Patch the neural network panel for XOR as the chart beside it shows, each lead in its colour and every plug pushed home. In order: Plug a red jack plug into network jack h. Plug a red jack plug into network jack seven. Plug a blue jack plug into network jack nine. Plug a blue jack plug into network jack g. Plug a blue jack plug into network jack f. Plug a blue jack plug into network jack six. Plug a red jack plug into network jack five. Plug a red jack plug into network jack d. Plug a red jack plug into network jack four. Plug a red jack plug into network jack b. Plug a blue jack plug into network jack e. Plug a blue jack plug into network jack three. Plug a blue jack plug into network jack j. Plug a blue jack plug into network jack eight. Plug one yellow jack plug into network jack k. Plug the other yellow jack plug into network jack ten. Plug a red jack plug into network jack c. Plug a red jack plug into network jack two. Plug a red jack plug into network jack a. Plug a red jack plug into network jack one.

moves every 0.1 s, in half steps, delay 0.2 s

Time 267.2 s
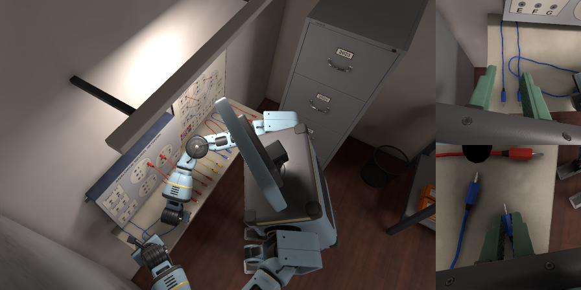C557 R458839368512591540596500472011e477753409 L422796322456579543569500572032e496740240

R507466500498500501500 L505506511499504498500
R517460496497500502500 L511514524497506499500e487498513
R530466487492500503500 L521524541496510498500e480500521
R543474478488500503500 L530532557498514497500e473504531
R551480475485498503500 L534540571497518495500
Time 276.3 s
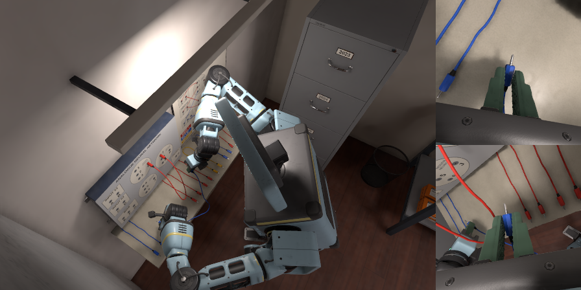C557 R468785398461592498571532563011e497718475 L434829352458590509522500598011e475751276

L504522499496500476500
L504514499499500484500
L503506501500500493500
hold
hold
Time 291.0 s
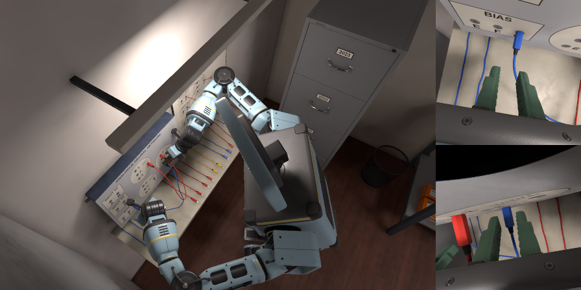C557 R439794413441579483548551572021e506732489 L417804355460588526554500584022e475746273

R583476462504524481500 L542490466497480492500
R592480454505530475500 L549486459496476491500
R586484456505530472500e458454439 L557478459494468487500
R573482462502530472500e467456445 L561468461494460485500
R557480473501528473500 L565452468496450481500
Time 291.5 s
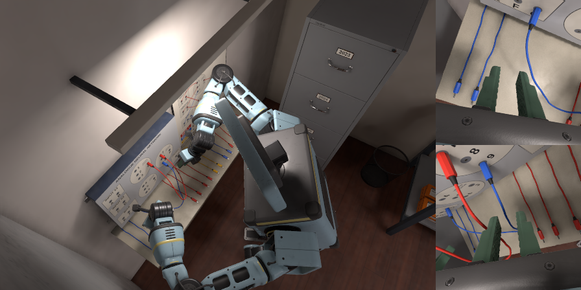C557 R460787404453588496569539562021e502723482 L428801347462591516538499592022e477743268

R541478482501524473500 L568440472498442480500
R526476489500522471500 L571426476499434477500e505450504
R519476492498522472500 L571420476502428474500e507448503
R515476494496524473500e497490492 L572420477506428477500e512452497
R514476493497526475500e495492486 L569424480509426477500e514458488
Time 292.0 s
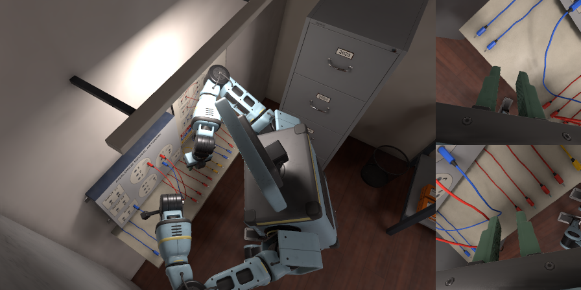C557 R471781399477597506588518543021e497715472 L446786339476597498487499599022e479733266

R514482493498532480500e495494486 L557440485509426482500e512468489
R513484491497542485500e498488487 L542452491508424487500e512470492
R513494494499556491500 L524478500503424493500
R513500491504566495500 L508496509499424498500
R514502488505570497500 L497510514497424502500
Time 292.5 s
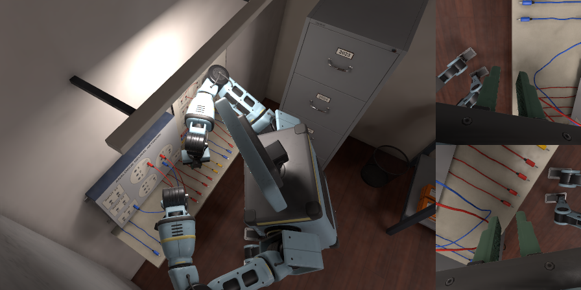C557 R475776397498600507599502512021e496712468 L460770335494600495426499568022e483723263

R516504484508572497500e494476470 L490520517495424503500
R522508480511572495500e492474460 L485532525489426502500
R531510474514572493500e487478453 L479540534484426501500
R537512470514572488500e486484451 L474550540480426499500
R541512465514572485500 L472554544479428498500
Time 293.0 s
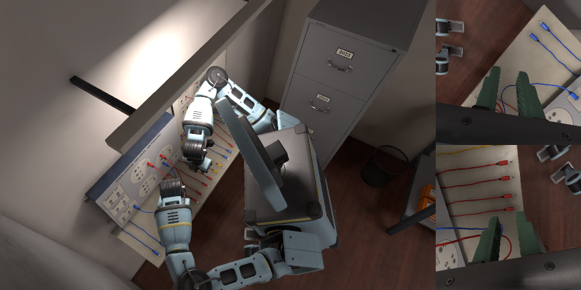C557 R481777393508599513586500448021e494707461 L459775340499599485400500504022e480720272

R538512467511562485500 L477552540482438495500
R533510470510552486500 L480544535485446496500
R524506479507538488500 L484530526489460495500
R515504487502524492500 L490518517495476496500
R507502493499512496500 L496510508
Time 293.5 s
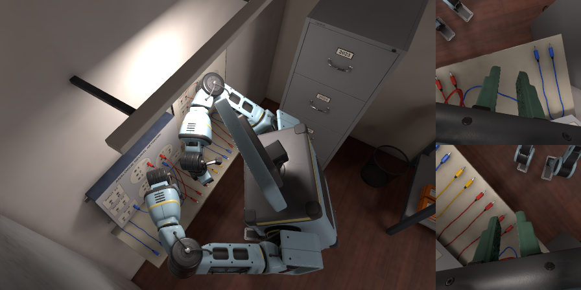C557 R490780385529595515544501410021e490705450 L452788350516595472415499448022e474726293

L499504503500498500500
hold
hold
B501502500
B502507499
B503514499
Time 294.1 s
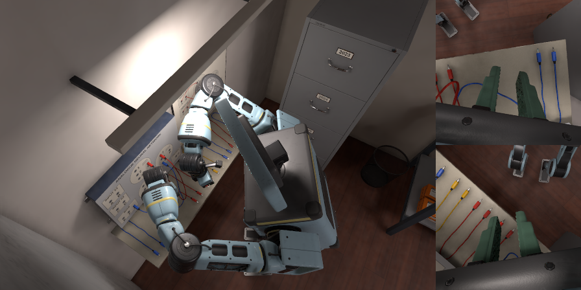C557 R492780383532594513537500407021e490705449 L451789351520594472419500442022e473728297

L499500496500500500500 B504522499
R501500494 B506528499
B507531499
B507532499
B507531499
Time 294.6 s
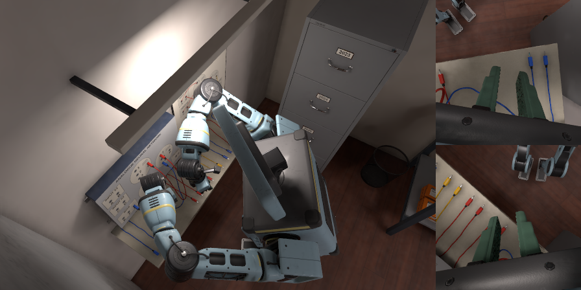C557 R490780375532594513536500407021e488705440 L449789343519594472419499442022e471728289

B506529499
B505525499
B504518499
B503511499
hold
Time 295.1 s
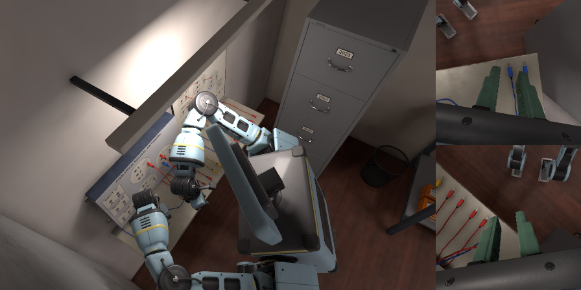C557 R486780359532594513536500407021e484705425 L445789327519594472418500442022e466728274

hold
hold
hold
hold
hold
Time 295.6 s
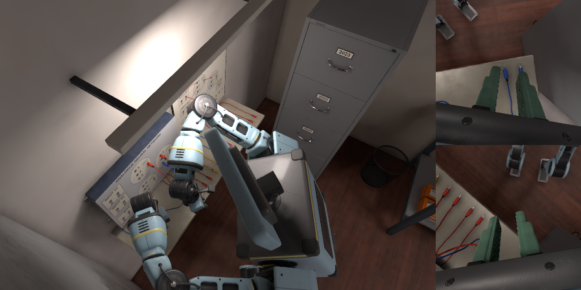C557 R485780357532594512536500407021e483705422 L444789325519594472418500442022e466728271

hold
R495504496 L497510499500496500500
R486510490499500503503 L491524497499488498500
R475520481497502507500 L484544494499478498500
R464530472497502509504 L478562493499470498500
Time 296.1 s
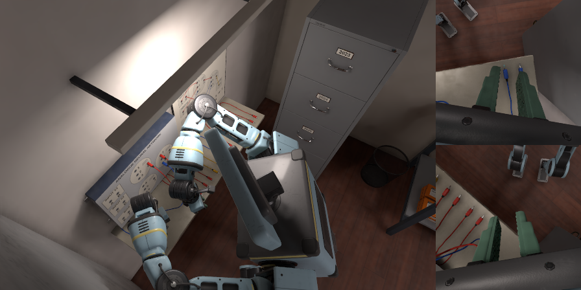C557 R485780357532594512536500407021e483705422 L444790325520594472419500441022e465729271

R453538464495502511500 L472580490498462497500
R447542459496502512500 L467592487498456497503
R443544456495502513500 L465598488498452497500
R443544456495502513505 L465596488498452497500
R450540462495502513500 L469584490498458497500
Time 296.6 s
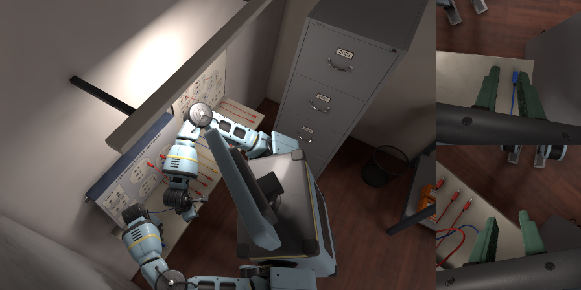C557 R474789349525596509534500406028e479710414 L437808323530593478440500420025e464740273

R460532469496502512500 L474570491499466498500
R471522479 L484550494500476500500
R481514486498500504500 L489532495500486500500
R491508494498500504500 L494514499500494500500
hold
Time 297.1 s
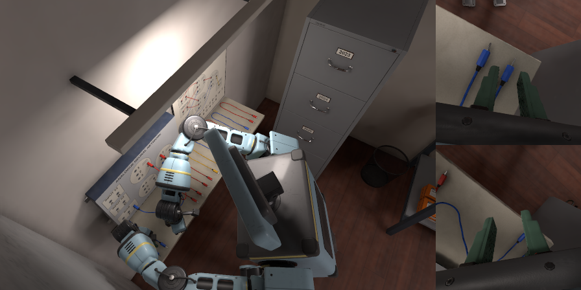C557 R463798339515599506533500406033e475716405 L430828320539591489472500404025e464756278

hold
hold
L502510499
L504522499500498500500
L504534499
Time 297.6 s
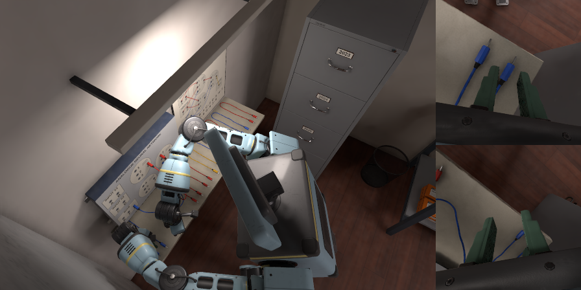C557 R461799338514599505533500406033e475716405 L430830320540591490474500403025e464757278

L502538499
L502530499
L500516500
hold
hold
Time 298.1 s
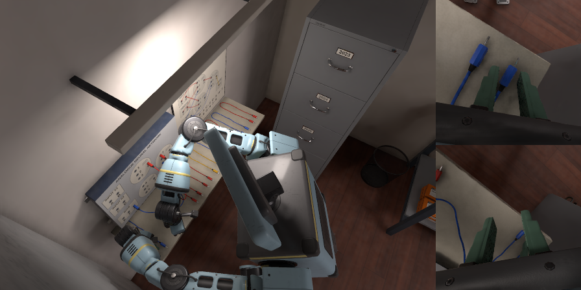C557 R461799339514599505533500406033e475716405 L430838320540591490475500403025e465762280

L500500500499500503475
hold
L500502500500500500500
hold
hold
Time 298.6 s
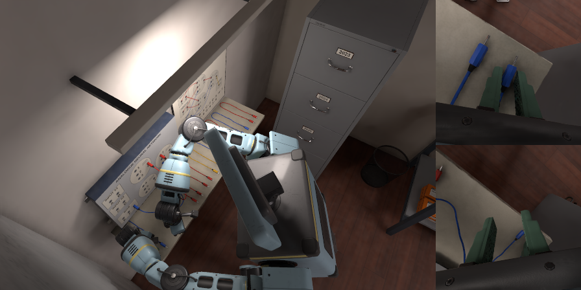C557 R461799338514599505533500406033e475716405 L430839320539592490475500403012e465762279

hold
L500492500
R499500498 L502482499
R495506496501506497500 L501468494500504500500
R488518493501512494500 L497458488501510502500
R475534488502524492500 L484456480501520502500
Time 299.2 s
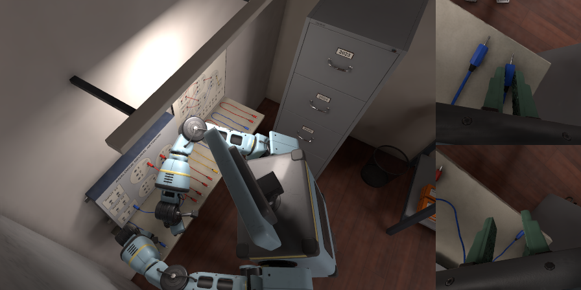C557 R461799338514599505533500406033e475716405 L430837320539592490475500403011e465761279

R463548484502534489500 L472460470501530502500
R456560482501542484500 L463466464501536504500
R452564480501546484500 L460468462502540506500
R451566478499546484500 L461470461503540505500
R451566478497546485500 L461470461503540505500
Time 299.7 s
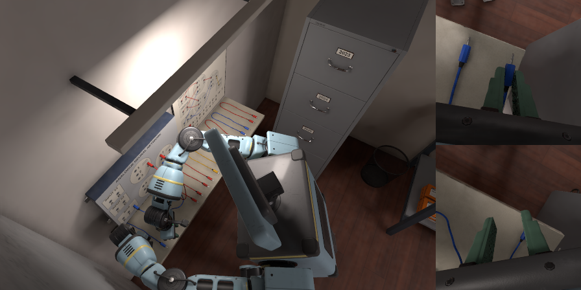C557 R454810335524597502508500400033e471727399 L425826314534593483455500411011e464754275

R452564480497544485500 L462470463502538503500
R456556482495540486500 L465472466502536503500
R467542487496530491500 L473480475502526503500
R479526490497520495500 L484488484501516502500
R491512494499510498500 L493494493501508502500
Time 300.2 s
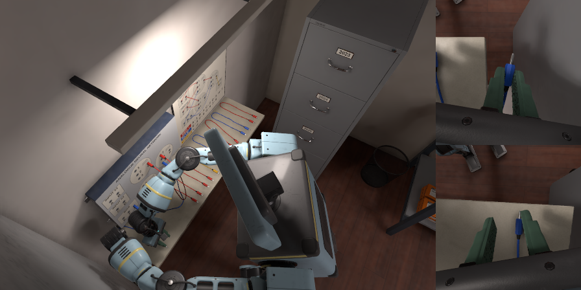C557 R442827329536592488468500405033e469747390 L415818304522594476426500432011e464748273

R496504498
hold
hold
R501508502500498500495
R501518504500496500489
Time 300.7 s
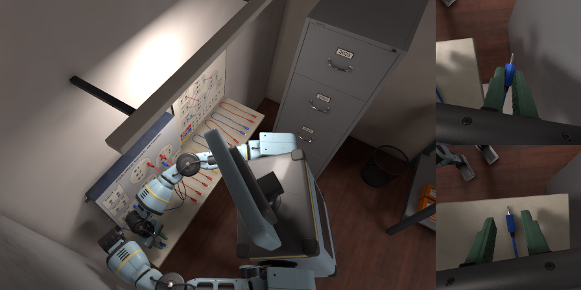C557 R439830328537591484459500409033e470751388 L413817301519595475421500438011e464747271

R499530503500496500500
R499536503500496500500
R497534502
R493526505
R493516505
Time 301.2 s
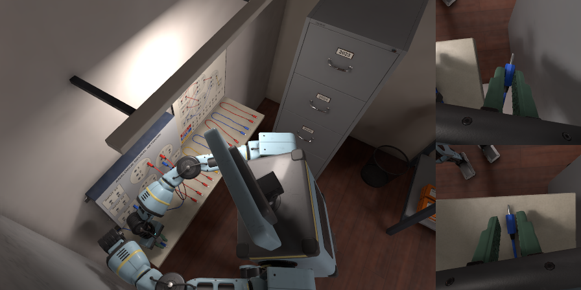C557 R439836328538591485462500408022e470756386 L413817301519595475421500438011e464747271

R495508503
hold
hold
hold
R499500498498500501477
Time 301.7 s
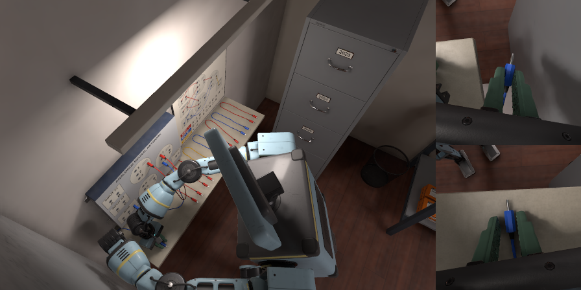C557 R438840329538591485462500407022e471759384 L413817301519595475421500438011e464747271

hold
R500502500500500500500
R500502500
hold
hold
R503494498
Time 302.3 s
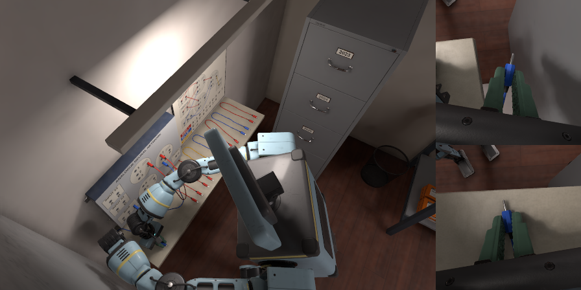C557 R438840329538591485462500407011e471759384 L413817301519595475421500438011e464747271

R508486497
R513470498501498502500 L501494502500498500500
R517454500501494502500e492452520 L503488505500494500500
R521432505501486502500e493436522 L505478511500486500500
R523418513501480502500 L507468517500476500500
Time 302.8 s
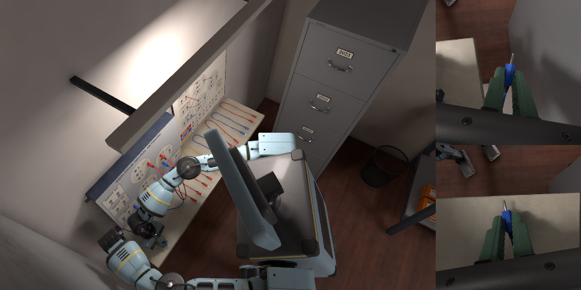C557 R440835329537592486463500407011e470756386 L413816302520595475422500437011e464747271

R524406520499474503500 L510456525500468500500
R523398526501468504500 L510448529500464500500
R520394530501464504500 L512442531500462500500
R521396531502464503500 L513444530502460499500e502468511
R521394531501464504500 L512442531502460499500
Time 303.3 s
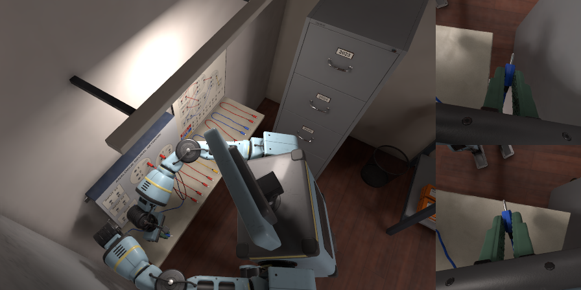C557 R445811334536593494485500401011e469737395 L415805307525595481441500419011e464743273

R520398530501466504500 L512444531500462500500
R518408526501468504500 L512450528500466500500
R515422521501474504500 L510458522500470500500
R510446515499482503500e514464510 L506470515500478500500
R507466510500488500500 L504482509500488500500
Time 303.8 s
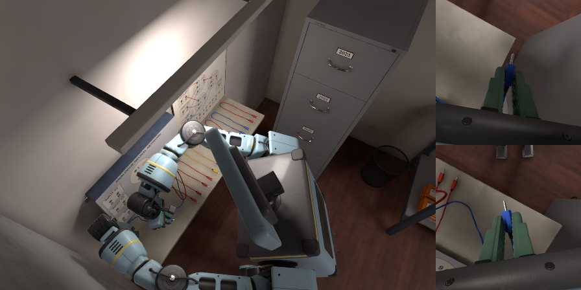C557 R450785341531595505517500401011e473719402 L418791315530595491472500404011e464735275

R503484505 L502490506500494500500
hold
hold
hold
R500500500
B497496500
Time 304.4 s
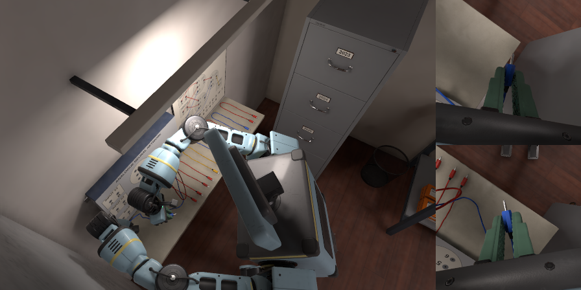C557 R451778343531595507524500403011e476714404 L419787317531595494481500402011e465733275

B489489501
B481481502
B476476503
B476475503
L500500500 B481480502
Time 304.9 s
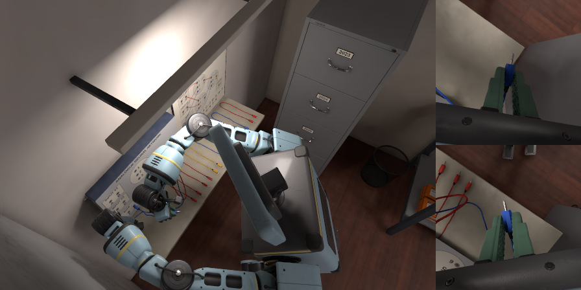C557 R456778348531595508524500403011e479714407 L424787322531595494481500402011e469733279

B489488501
hold
hold
hold
hold
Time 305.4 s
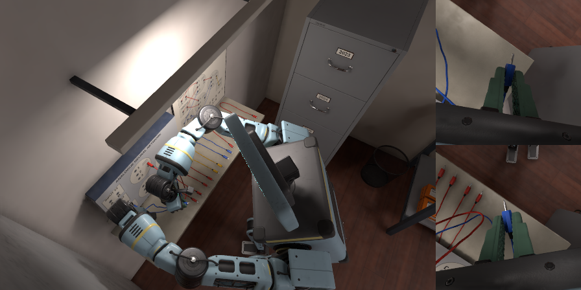C557 R464778355530595507524500403011e488714416 L432787328530595494482499402011e478733287

hold
hold
hold
hold
hold
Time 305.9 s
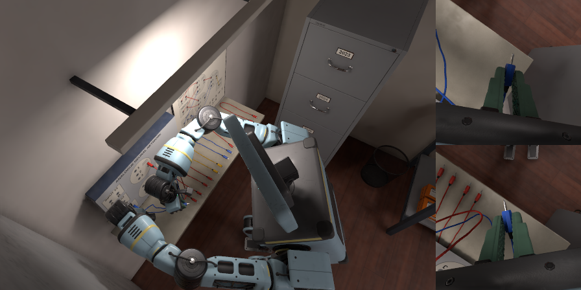C557 R464778354530595508524500403011e487714415 L432787328531595494482500402011e478733287

R500498507500494500500 L503500501500508500500
R499498516499484503500 L506500501501518502500
R499496530499472506500 L511500502501534504500
R499494542497460507500 L516500501502548506500
R499490554497448507500 L519502504505562507500
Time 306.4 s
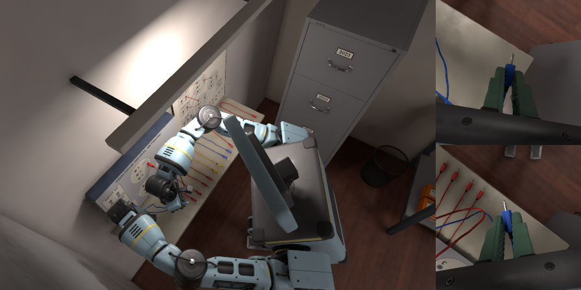C557 R463778356529595510532500405011e488713416 L432787328529595492473500404011e478733286

R499490562497442507500 L521502502505572507500
R497490563496438508500 L522500504506576505500
R497490560495438506500e519494560 L522500504508574504500
R499490554493438505500e520492554 L519500504507576503500
R501494543495438503500 L517500503506576501500
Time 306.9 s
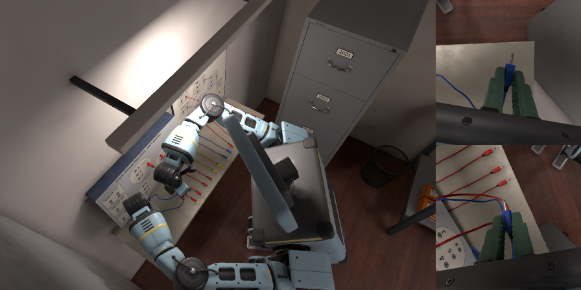C557 R463776372515597517574500433011e490712428 L438788329514597482421500438011e479729280

R500496532497438502500 L513500501504574502500
R500498524498438501500 L510502500503576501500
R499496520498438501500 L507500500502576499500
R500498517498438501500 L507500503502576499500e505494479
R497502509500442500500e506504515 L502504503502576499500
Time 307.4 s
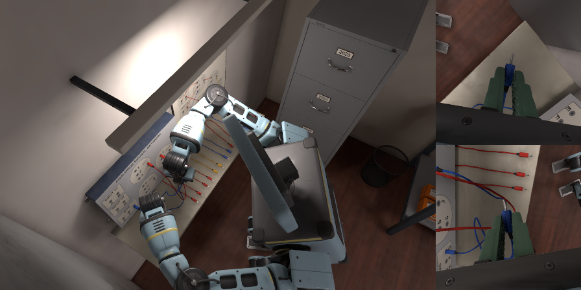C557 R463774381503598518599500485011e494712440 L442788329499598482400500505011e480728273

R492506503500448500500 L495506503500576500500
R484514491501456502500 L485512503497578499500
R478526481504464502500 L478520503496578501500
R471530469505470504500 L470522506493576505500
R468534464505476504500 L466524507495576506500
